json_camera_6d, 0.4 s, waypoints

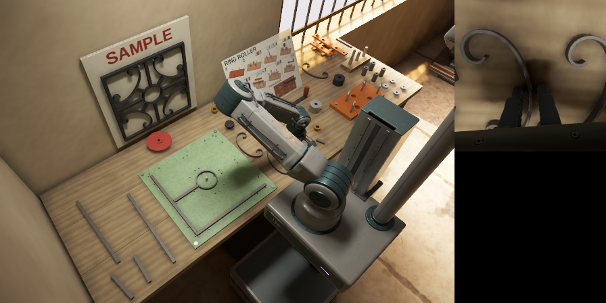R 272 9 1412, -1 61 79, -70 56 -44, 18. Base. Camera 1134, 0 -61 -79
{"arm": {"position": [0.272, 0.009, 1.412], "rotation": [0.713, 0.556, -0.427, -0.701, 0.561, -0.440], "gripper": 0.018}, "base": [0.000, 0.000, 0.000]}

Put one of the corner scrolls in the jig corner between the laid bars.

{"arm": {"position": [0.272, 0.009, 1.412], "rotation": [0.713, 0.556, -0.427, -0.701, 0.561, -0.440], "gripper": 0.000}, "base": [0.000, 0.000, 0.000]}
